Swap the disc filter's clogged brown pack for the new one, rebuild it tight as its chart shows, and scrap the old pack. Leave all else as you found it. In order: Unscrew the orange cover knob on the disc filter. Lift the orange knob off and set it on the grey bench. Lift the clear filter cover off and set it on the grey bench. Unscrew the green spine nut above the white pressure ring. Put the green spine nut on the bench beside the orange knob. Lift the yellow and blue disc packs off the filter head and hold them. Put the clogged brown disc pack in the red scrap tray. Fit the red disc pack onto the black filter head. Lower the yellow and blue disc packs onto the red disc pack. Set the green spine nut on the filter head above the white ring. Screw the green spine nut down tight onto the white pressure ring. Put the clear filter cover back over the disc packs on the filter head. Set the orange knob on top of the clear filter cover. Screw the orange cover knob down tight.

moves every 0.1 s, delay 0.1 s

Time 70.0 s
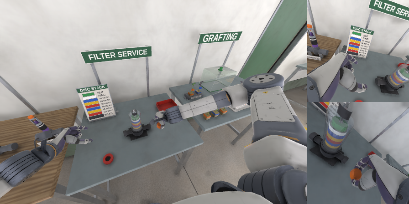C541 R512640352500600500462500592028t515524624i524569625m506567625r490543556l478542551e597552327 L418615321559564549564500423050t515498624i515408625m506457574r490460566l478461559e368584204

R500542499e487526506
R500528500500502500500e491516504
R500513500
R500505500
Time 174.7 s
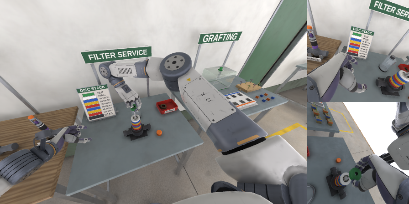C541 R474599354500600500583500444034t515523624i524572625m506571625r490543556l478542551e520537330 L417615322559564549564501423049t515497624i515410626m506457574r490460566l479461560e368584204

hold
hold
R500503499
R499508498
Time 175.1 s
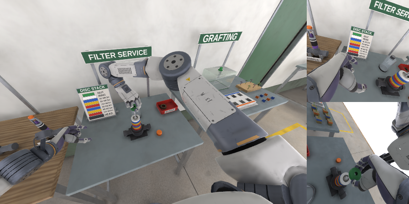C541 R473599354500600500583500444034t516522624i524572625m506571625r490543556l478542551e520537330 L417615322559564549564501423049t515497624i515410626m506457574r490460566l479461560e368584204

R499510498
R500509499
R500506500
hold
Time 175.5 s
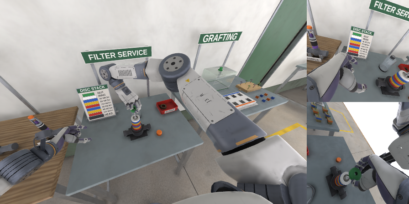C541 R473602354500600500583500444034t516523624i524572625m506571625r490543556l478542551e520538330 L417615322559564549564501423049t515497624i515410626m506457574r490460566l479461560e368584204

hold
hold
R500505500
R500512500
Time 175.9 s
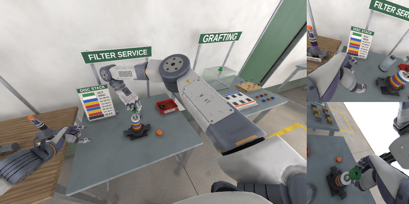C541 R473603354500600500583500444034t516523624i524572625m506571625r490543556l478542551e520539330 L417615322559564549564501423049t515497624i515410626m506457574r490460566l479461560e368584204

R500522500
R500527500t501516496i498490498m500495499
R500527500e495513501
R500522500
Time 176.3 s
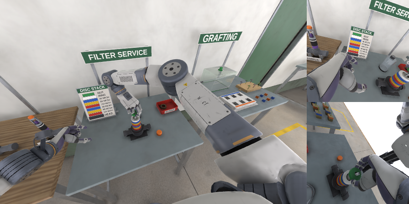C541 R473611354500600500583500444034t516523624i523572625m506571625r490543556l478542551e520543331 L417615322559564549564501423049t515497624i515410626m506457574r490460566l479461560e368584204

R500515500
R500510500
hold
R500507501
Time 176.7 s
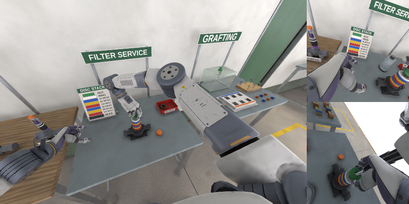C541 R473615354499600500583501444034t516523624i523573625m506571625r490543556l478542551e519546331 L417615322559564549564501423049t515497624i515410626m506457574r490460566l479461560e368584205

hold
hold
R501505501t500512498i499492499m500496500
R501504502t500504500i500497500m500499500
Rt500499500i500501500m500501500
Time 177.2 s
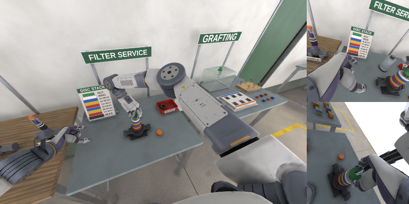C541 R473615354499600500583501444034t515523624i523573625m506571625r490543556l478542551e519546331 L417615322559564549564501423049t515497624i515410626m506457574r490460566l479461560e368584205

R501504502t500497500i500503500m500503500
Rt501496500i500506500m500505500
Rt501492500i500509500m500510500r500498504l500499502
Rt501491500i500506500r500499504l501498505
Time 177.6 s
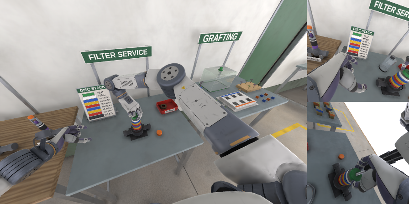C541 R474616354500600500583500444043t515518624i523577625m506575625r490543556l478542551e519546331 L417615322559564549564501423049t515497624i515410626m506457574r490460566l479461560e368584204

Rt500494500m500505500r500498507l500499504
Rt500498500r500500504
Rt500501500r500500503l501499503
Rr500500502
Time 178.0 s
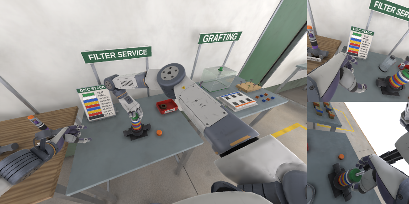C541 R474616354500600500583500444055t515512624i523581625m506582625r490541563l478539557e519546331 L417615322559564549564501423049t515497624i515410626m506457574r490460566l479461560e368584204

Rr500500502l501499503
Rr500500502
Rt500512500i500488500m500488500r500499502l500500502
R499501500l500500501
Rt500511500i500489500m500489500
Rt500502499i500501499m500501499
